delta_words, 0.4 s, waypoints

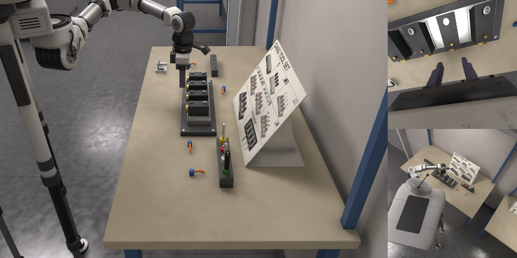R -45 613 1186, -3 100 0, 0 0 -100, 44. Base. Camera 1610, 0 57 82, 100 0 0

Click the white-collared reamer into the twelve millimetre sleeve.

R right 57 up 48 near 141 tipleft 9 close 5 B500500500
